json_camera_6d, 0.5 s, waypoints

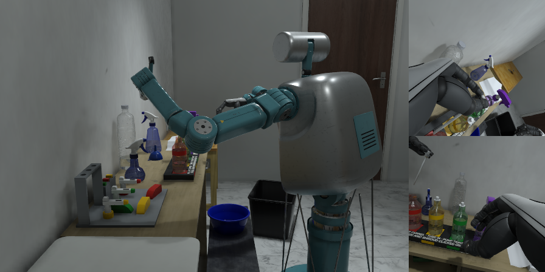R 96 -80 1673, -40 86 -31, -91 -37 16, 32, tips 15 24 124, 21 70 125, 4 71 125. L -168 -166 1418, 60 5 80, 78 -26 -58, 0, tips 16 -36 125, 16 -57 125, 7 -45 62. Base. Camera 1225, -2 -98 -21
{"right": {"position": [0.096, -0.080, 1.673], "rotation": [-0.023, -0.348, -0.937, -0.915, -0.371, 0.160], "gripper": 0.032, "thumb": [0.015, 0.024, 0.124], "index": [0.021, 0.070, 0.125], "middle": [0.004, 0.071, 0.125]}, "left": {"position": [-0.168, -0.166, 1.418], "rotation": [-0.177, -0.965, 0.192, 0.777, -0.256, -0.575], "gripper": 0.000, "thumb": [0.016, -0.036, 0.125], "index": [0.016, -0.057, 0.125], "middle": [0.007, -0.045, 0.062]}, "base": [0.000, 0.000, 0.000]}

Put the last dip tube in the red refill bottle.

{"right": {"position": [0.096, -0.080, 1.673], "rotation": [-0.023, -0.348, -0.937, -0.915, -0.371, 0.160], "gripper": 0.032, "thumb": [0.015, 0.023, 0.124], "index": [0.021, 0.070, 0.125], "middle": [0.004, 0.071, 0.125]}, "left": {"position": [-0.112, -0.172, 1.390], "rotation": [-0.081, -0.990, -0.117, 0.717, 0.024, -0.697], "gripper": 0.000, "thumb": [0.017, -0.047, 0.121], "index": [0.018, -0.047, 0.122], "middle": [0.007, -0.045, 0.062]}, "base": [0.000, 0.000, 0.000]}
